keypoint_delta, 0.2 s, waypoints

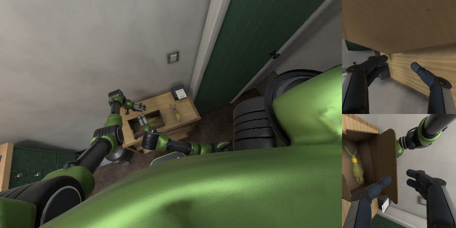R -177 721 275, -43 37 82, -20 -93 32, 32, tips 0 -25 145, 12 24 147, -12 24 146. L -231 885 422, 77 63 -2, -63 78 2, 50, tips 0 34 145, 12 -33 147, -12 -33 147. Base. Camera 1027, 0 92 40, 100 0 0

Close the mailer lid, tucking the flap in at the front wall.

R498497500496496499500504498t500501500i500500500m500500500 L505505504506494494499500495t500500500i500500500m500500500 B500500500
